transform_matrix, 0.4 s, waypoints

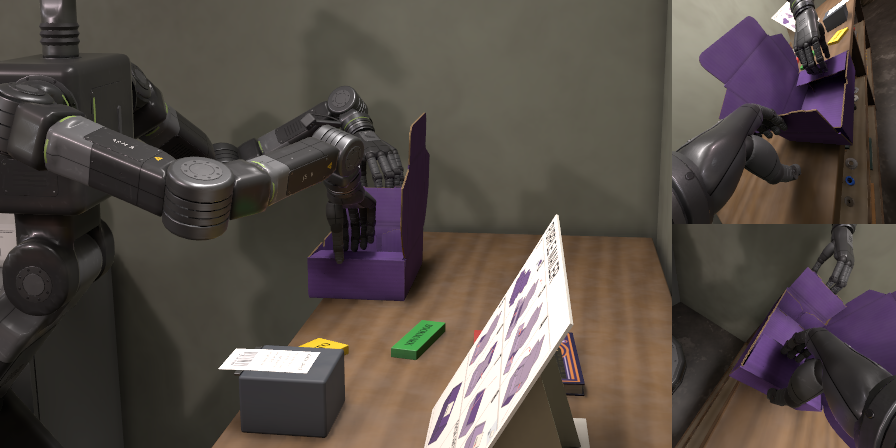R 473 51 933, 1 2 -100, 7 100 2, 60, tips 15 9 124, 21 84 125, 4 85 125, -13 85 121, -26 83 111. L 495 336 972, 14 -21 -97, -52 82 -25, 60, tips 15 -9 124, 21 -84 125, 4 -84 125, -12 -85 122, -28 -87 109. Base. Camera 729 -1749 1398, -14 96 -22, 99 14 -2
right matrix: -0.998 0.069 0.011 0.473 0.070 0.997 0.015 0.051 -0.010 0.016 -1.000 0.933; gripper: 0.060; thumb: 0.015 0.009 0.124; index: 0.021 0.084 0.125; middle: 0.004 0.085 0.125; ring: -0.013 0.085 0.121; little: -0.026 0.083 0.111
left matrix: -0.846 -0.516 0.135 0.495 -0.533 0.820 -0.209 0.336 -0.003 -0.249 -0.969 0.972; gripper: 0.060; thumb: 0.015 -0.009 0.124; index: 0.021 -0.084 0.125; middle: 0.004 -0.084 0.125; ring: -0.012 -0.085 0.122; little: -0.028 -0.087 0.109
base: 0.000 0.000 0.000

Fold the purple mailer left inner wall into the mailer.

right matrix: -0.998 0.070 0.004 0.472 0.070 0.998 -0.001 0.050 -0.004 -0.001 -1.000 0.926; gripper: 0.064; thumb: 0.015 0.010 0.124; middle: 0.004 0.092 0.127; little: -0.027 0.087 0.110
left matrix: -0.965 -0.250 0.073 0.499 -0.261 0.929 -0.264 0.311 -0.002 -0.274 -0.962 0.972; thumb: 0.015 -0.009 0.125; index: 0.021 -0.085 0.125; middle: 0.004 -0.085 0.125
